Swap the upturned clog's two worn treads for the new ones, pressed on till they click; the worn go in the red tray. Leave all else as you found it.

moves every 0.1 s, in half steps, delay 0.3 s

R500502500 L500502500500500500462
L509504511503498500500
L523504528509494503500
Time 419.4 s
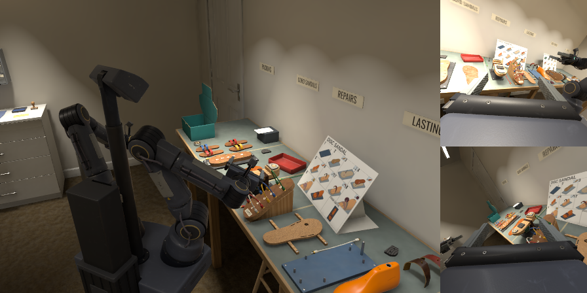C524 R523650526524507597588540475110e444606482 L428661611599507487489476404110e358608560

L541506550513488504500
L557508568517482505500
L570506577520480505500
L574504579520478505500
L576502577519476507500
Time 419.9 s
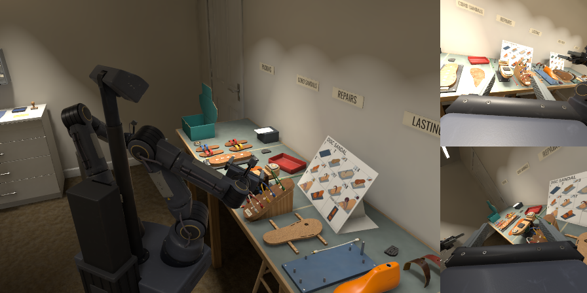C524 R523650526524507597588540475110e444606482 L435662619599509494495483402073e358608563

L580502576519476507500
L584502571516476507500
L587502566514476508500
L586504557512476511500
L593506553509474511500
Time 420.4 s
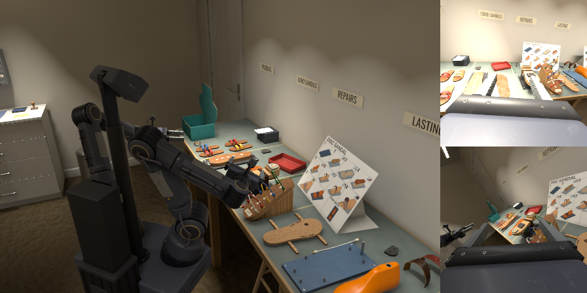C524 R523650526524507597588540475110e444606482 L455663640598514515515500401072e364611574

L596512541506474514500
L598516530502476516500
L597524514498478520500
L599532500495480523500
L594538482492482523500
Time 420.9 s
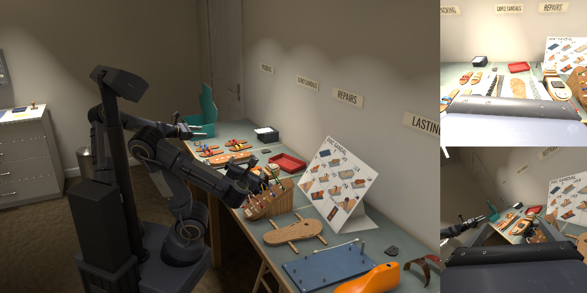C524 R523650526524507597588540475110e444606482 L480664654590523537535511407072e376614584

L588544468489484526500
L579546454487486529500
L565550443482490527500
L553552429478496529500
L540550423478502529500
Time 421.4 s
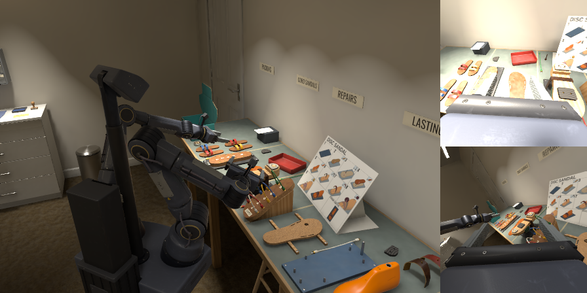C524 R524650526524507597588540475110e444606482 L505674651576544548547514413072e396617587

L530546419478506529500
L525544416478508526500
L518538417478510523500
L512532420479512522500
L507524432482510519500
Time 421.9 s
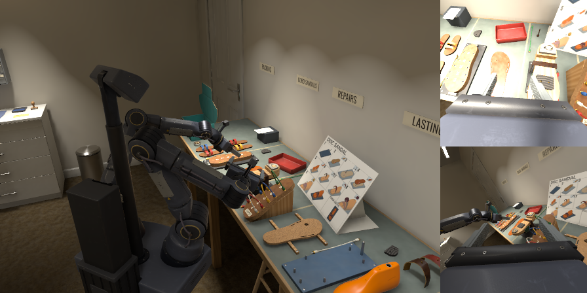C524 R524650526524507597588540475110e444606482 L518686631560571537544509411072e408624591

L503518448486508515500
L502514463490506510500
L501508476494506506500
L500506486497504503500
L500504494
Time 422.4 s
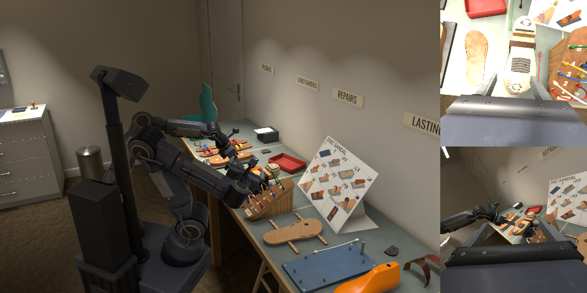C524 R524650526524507597588540475110e444606482 L520694612548585519535501406072e416629592

L500502497499500501500
hold
hold
hold
hold
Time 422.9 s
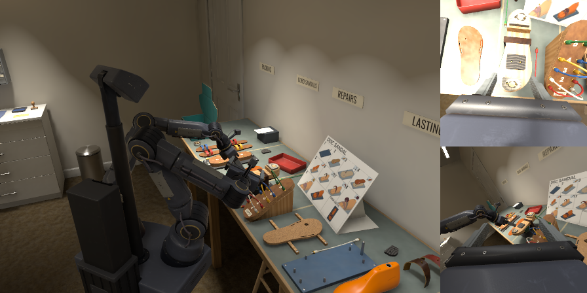C524 R524650526524507597588540475110e444606482 L521694610547587517533500406072e416630592

hold
L499502499
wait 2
L497504500
L494522500
L492540500
L493550499
L494546500
L494538500
L496528499
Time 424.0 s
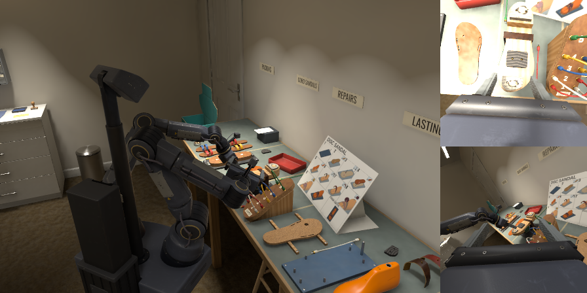C524 R524650526524507597588540475110e444606482 L519700610547587517533500406072e416630593

L499516499
hold
hold
L499502499500500500460
L499502499500500500460
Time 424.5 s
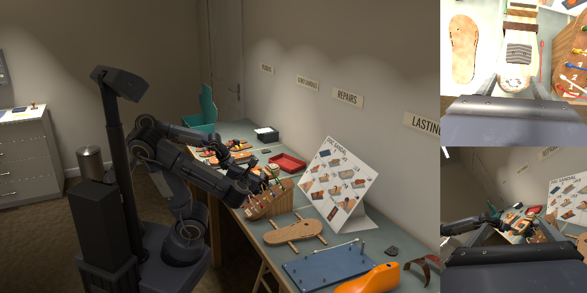C524 R524650526524507597588540475110e444606482 L519707611547587517533500406072e417632594

L499500499500500500460
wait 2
L500502500500500500460
L500502500500500500490
L500502500501500499490
L500502500501500499490
hold
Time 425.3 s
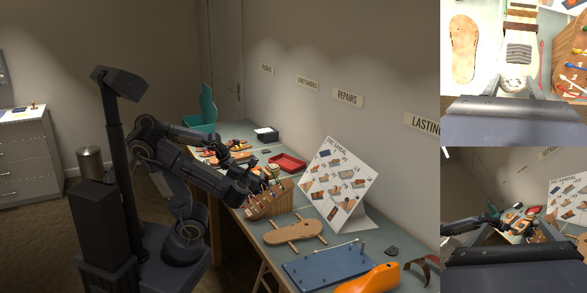C524 R524650526524507597588540475110e444606482 L519707610547587517533500406055e417632594

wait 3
L500494500
L500488500
L500480500
L500472500
L499470499
L499478499
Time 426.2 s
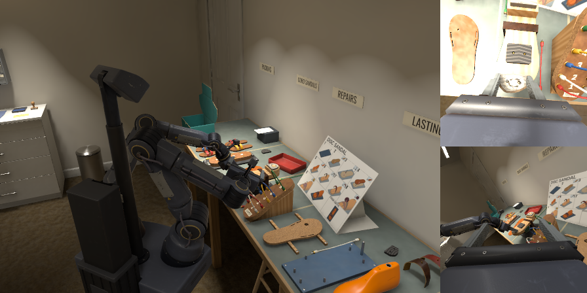C524 R524650526524507597588540475110e444606482 L519707610547587517533500406055e417632594

L499484499
hold
hold
L481496515500498500500
L461490532500492500500e470484502
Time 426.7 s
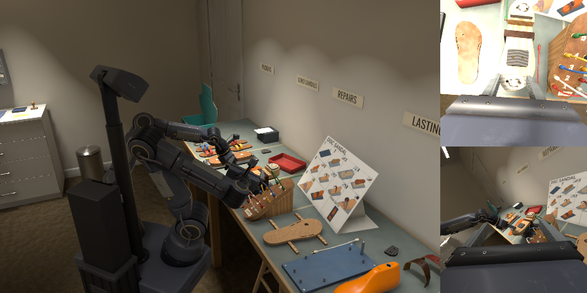C524 R524650526524507597588540475110e444606482 L519700610547586517533500406055e416630594

L442486550497486500500e456478503
L428486564499482501500
R499502499 L418490571500480500500
L416494574500478500500
L417498573500476500500
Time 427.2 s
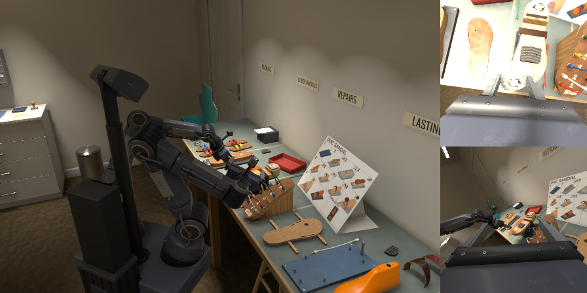C524 R524650526524507597588540475110e444606482 L508697621545587521542500409055e407627594

L414502576500474500500
L417504573500472500500
L416508574500472503500
L417508573500472503500
L416508574500472500500
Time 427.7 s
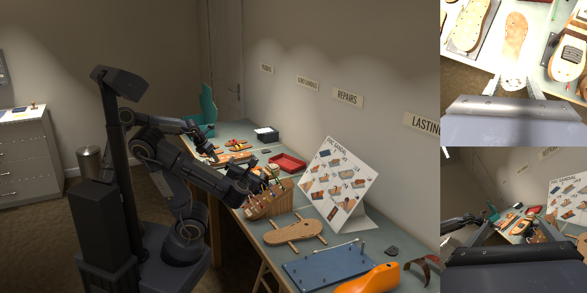C524 R524650526524507597588540475110e444606482 L487696639541586529559499419055e395624595

L414510576500470500500
L417512573500470500500
L416510572501472501500e482500499
L414508573501472501500
L417508573500474500500
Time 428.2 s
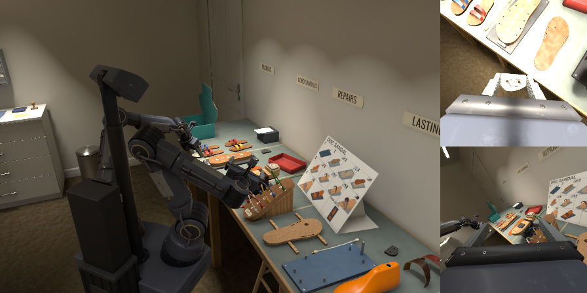C524 R524650526524507597588540475110e444606482 L462699661530587539580499441055e384623596

L416510572500474500500
L416510572501474501500
L416508572501476501500
L417506570500478500500
L424506566500482500500
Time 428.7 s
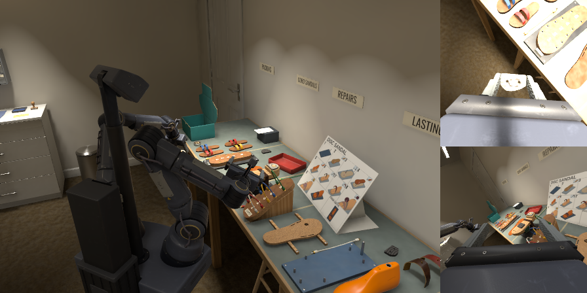C524 R523650526524507597588540475110e444606482 L442701679520587545592500460055e380625598

L436504553501486501500
L457504536501490499500
L478500518
hold
L500502497501500501500
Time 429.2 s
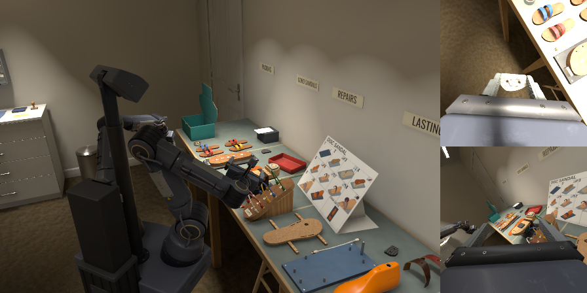C524 R523650526524507597588540475110e444606482 L422702696512587548597500476055e376631603

hold
hold
L500500500
hold
B501500497
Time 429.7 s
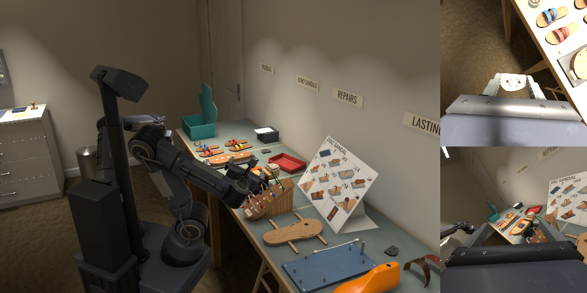C524 R523650526524507597588540475110e444606482 L420702698511587549597500477055e376632604

B506500489
B512499477
B518498465
B523497455
B528497446
B533497436
B536496430
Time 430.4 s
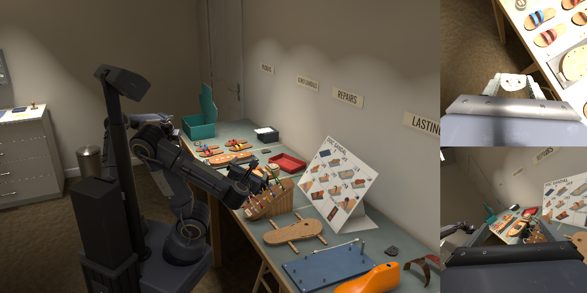C524 R527650523530507595586540470110e445606484 L436702701514587548596500471055e385632610

B538495426
B540494422
B540495422
B539495424
B537495427
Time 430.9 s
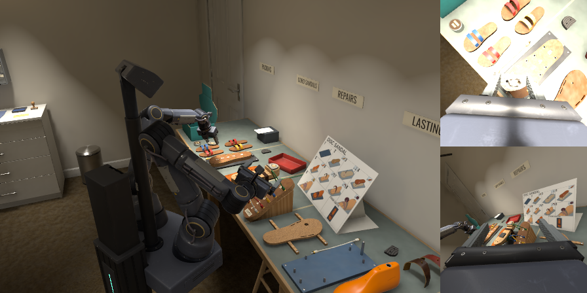C524 R540650511552507585577540450110e451606493 L494702706525587543586500449055e423632630

B534496433
B532496438
B527497447
B522498458
B516499468
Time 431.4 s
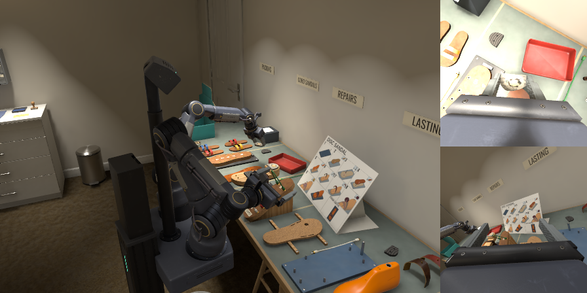C524 R551650493574507567560540431110e460606501 L560702693536587534569500427055e471632640

B510499480
B504500492
hold
hold
hold
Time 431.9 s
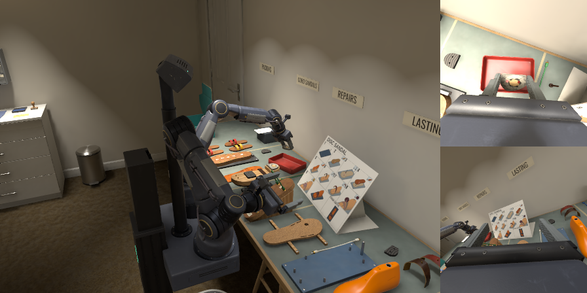C524 R555650483583507556549540423110e466606504 L593702680541587529557500418055e497632640

hold
L514516506
L528534513
L538558515
L538570515
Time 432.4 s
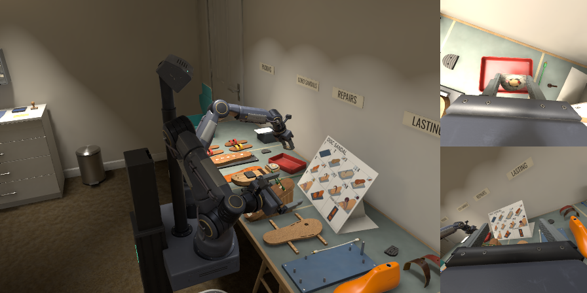C524 R554650483583507556549540423110e466606504 L595703680541587529557500418055e498633641

L534568515
L526552513
L516534508
L510520504
L506512502
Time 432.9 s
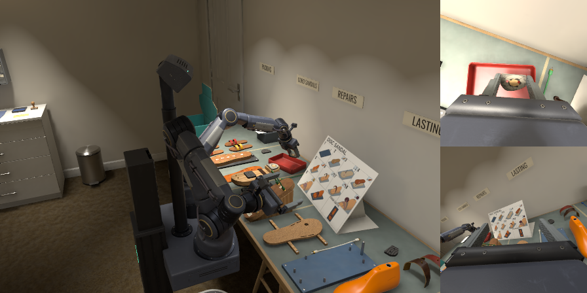C524 R554650483583507556549540423110e466606504 L604719684541587528557500418055e509646643

hold
hold
hold
hold
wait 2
L500500498
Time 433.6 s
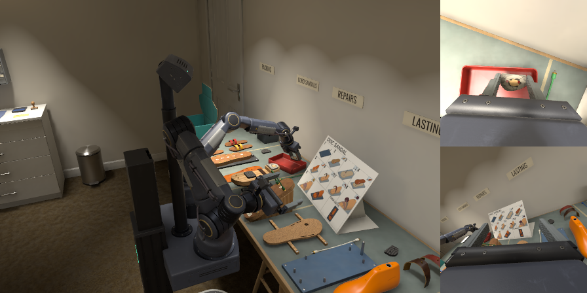C524 R554650483583507556549540423110e466606504 L606722684541587529557500418055e510649643

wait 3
L500518498500502500500
L502536498
L502544500
L500540500
L498534500
L498526500500502500510
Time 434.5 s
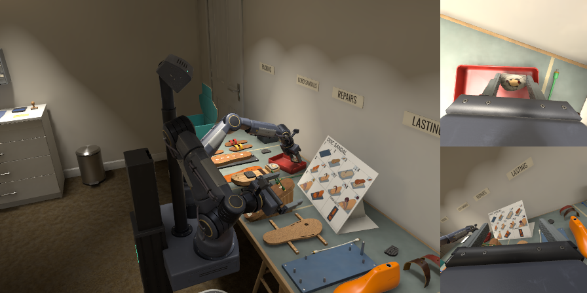C524 R554650483583507556549540423110e466606504 L606726684541587528556500417055e511651644

hold
L498504498
hold
hold
L500500500
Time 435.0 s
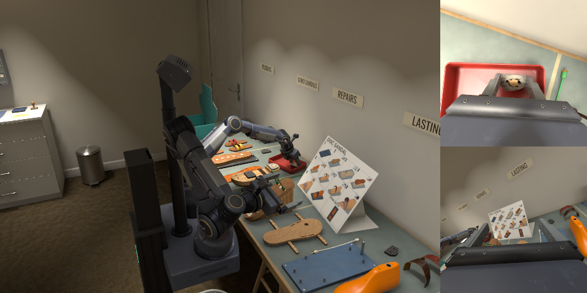C524 R554650483583507556549540423110e466606504 L606733684541587528556500417056e512655645

hold
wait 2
R516502484494504498460 L498478500
R539504467484508498460 L498454500
R561506447476512497460 L490436500500496498500
R579506436470516495500 L476428501500494500500
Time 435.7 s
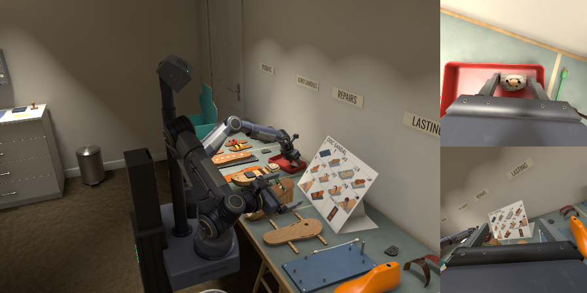C524 R556650482583507555548539421110e467606503 L606731685541587528556500417065e512654645

R590506432468518493460 L446430505500490500500e454430491
R593506436468518493467 L418442510500486500500e436420491
R595504438468518493500 L400452514500484500500e426422490
R599504440468518495500 L392460514500482500500
R601504446470518495500 L390468511498480500500
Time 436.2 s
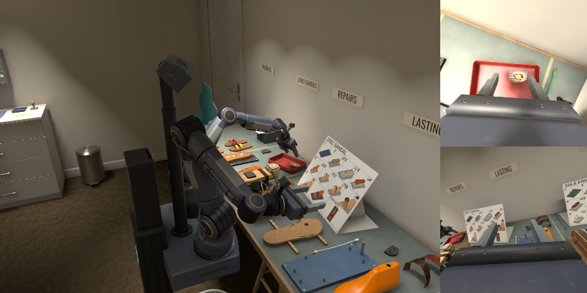C524 R575651468589516542539517410064e474603494 L598715685540586530560500420065e506643643

R603506452470518495500 L390472513498480502500
R605508458472516497500 L390476513500478502500
R607510462474516499500 L388480513500478500500
R609512470474518501500 L386480513500478500500
R607516478476518503500 L388482515500478502500
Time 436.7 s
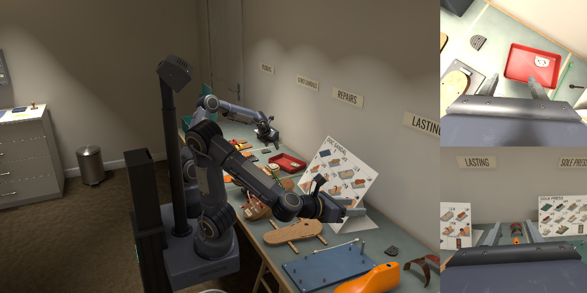C524 R602652454595521523525489404053e487602479 L569705689534587536573500432065e485624640

R608526486478516507500 L386484515500478502500
R600532494482516510500 L392486512498480500500
R578530504488512510500 L412490510498482500500
R554528511492508512500 L436494509500488502500
R546528511494506512500e541522475 L444496507500490502500
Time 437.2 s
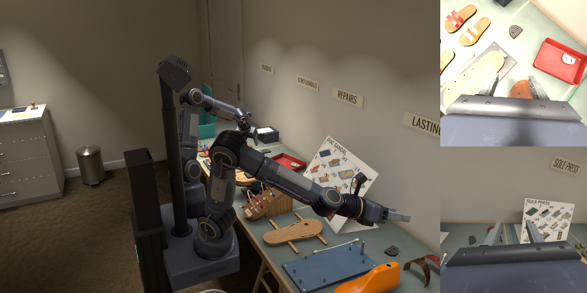C524 R632657448596528504513469406053e505607465 L538700693526586543586500449065e467614631

R546530511494506512500e539534457 L442494507500490500500
R554546521496506518500e553550445 L422490508500486500500
R559566539497502528500 L400488512500484500500
R553576555499498534500 L392486513500484500500
R538582565501496536500 L396486512500486500500
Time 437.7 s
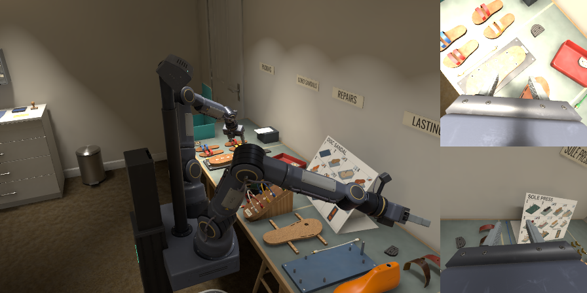C524 R649667452591542494511463408053e522617453 L517697695520587546592500461065e455609623

R526584571503492536500 L412490510500488500500
R514580570505488534500 L440494507500492502500
R506578572507486534500 L468496503
R500578574509484532500 L488500502500498500500
R496580574509482530500
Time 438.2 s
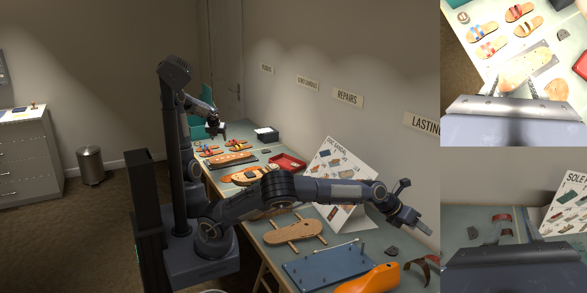C524 R659688469573569500527471408053e543633449 L493693698514586548596500472065e447606613

R492580574511480530500
R490580574511480528500
R490582570511480524500
R495570552508484518500
R499558536506490512500
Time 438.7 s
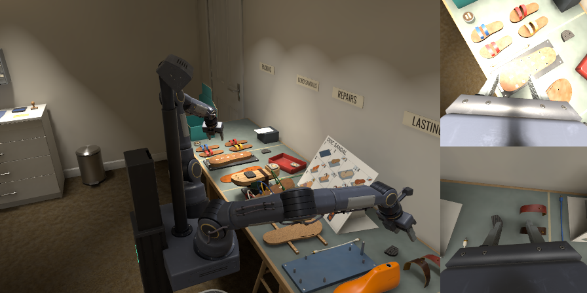C524 R659707487551585516546488412053e554645451 L492693698514586548596500473065e447605612

R501542522504494506500
R504528510
R502514504
R500508502
hold
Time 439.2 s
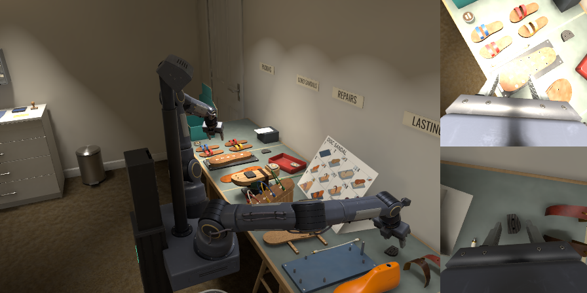C524 R658723498537589526557500418053e564659455 L492693698514586548596500473065e447606612

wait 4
R498500498
hold
hold
hold
R498516500
R500532500
R500538498
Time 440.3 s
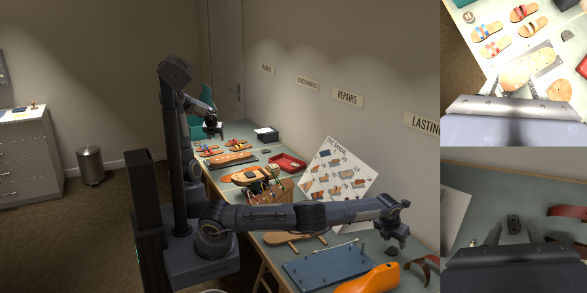C524 R659724498538589526556500417053e564660456 L492693698514586548596500473065e447606612

R498534498
R498528500
R498524500
hold
R498504498
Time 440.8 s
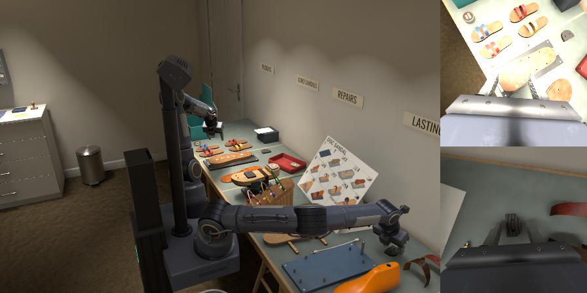C524 R659731498538589526556500417053e565663455 L492693698514586548596500473065e447606612

hold
R500500500500500500460
R500500500500500500460
R498502500500500500460
hold
R498500498500500500460
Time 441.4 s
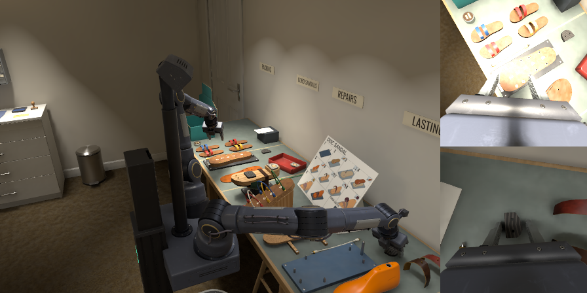C524 R659734498537589525556500417053e566665455 L492693698514586548596500473065e447606612

R500500500500500500490
R500492500500500500490
R498478500500500500490
R498466500500500500490
R498466500
